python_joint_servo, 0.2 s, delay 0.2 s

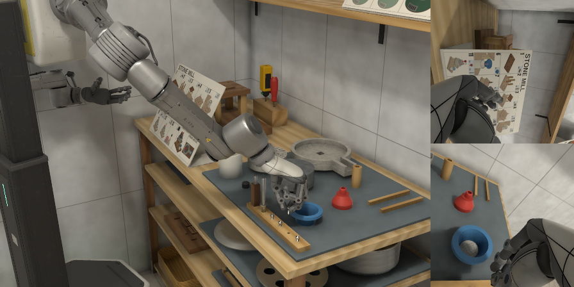R joints -37 76 -12 81 25 -16 80, 270 -825 891, 0 0 -100, 71 -70 0, 1, tips 17 41 135, 26 58 136, 7 60 136, -11 44 67. L joints -41 13 -15 132 102 -40 40, 294 61 1035, 20 -85 49, -84 11 53, 104, tips 9 10 133, 25 -112 135, 6 -113 135, -11 -113 131. Torso joints 888. Base. Camera -583 -1577 1520, 59 72 -37, 76 -65 -3
right.servo_j([-0.641, 1.326, -0.207, 1.422, 0.433, -0.273, 1.394])
right.gripper.move(0.001)
right.move_thumb(0.017, 0.041, 0.135)
right.move_index(0.026, 0.058, 0.136)
right.move_middle(0.007, 0.060, 0.136)
right.move_ring(-0.011, 0.044, 0.067)
left.servo_j([-0.713, 0.232, -0.261, 2.301, 1.777, -0.690, 0.702])
left.gripper.move(0.104)
left.move_thumb(0.009, 0.010, 0.133)
left.move_index(0.025, -0.112, 0.135)
left.move_middle(0.006, -0.113, 0.135)
left.move_ring(-0.011, -0.113, 0.131)
torso.move(0.888)
base.move(0.000, 0.000, 0.000)

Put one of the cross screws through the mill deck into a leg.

right.servo_j([-0.692, 1.438, -0.139, 1.681, 0.395, -0.449, 1.509])
right.gripper.move(0.000)
right.move_thumb(0.018, 0.047, 0.133)
right.move_index(0.026, 0.056, 0.135)
right.move_middle(0.007, 0.057, 0.135)
left.servo_j([-0.714, 0.233, -0.263, 2.302, 1.774, -0.688, 0.704])
